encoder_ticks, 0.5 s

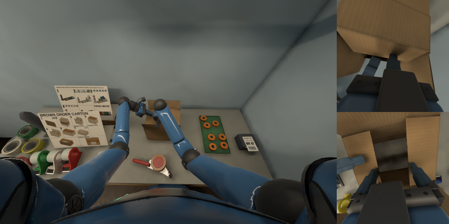R joints -31 27 87 -9 -102 31, 568 43 224, 26 -2 -97, -4 -100 1, 94. L joints 8 29 71 48 -99 95, 616 126 216, 6 -73 -68, 100 8 0, 0. Torso joints 845. Base. Head 0 52. Camera 104 0 904, 61 0 -79, 0 -100 0
1692,2360,3034,1951,891,2396,94,2138,2379,2853,2591,921,3132,0,845,0,0,2048,2048,2641

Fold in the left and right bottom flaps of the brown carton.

1703,2385,2946,1985,909,2401,94,2137,2380,2846,2591,926,3129,0,845,0,0,2048,2048,2641
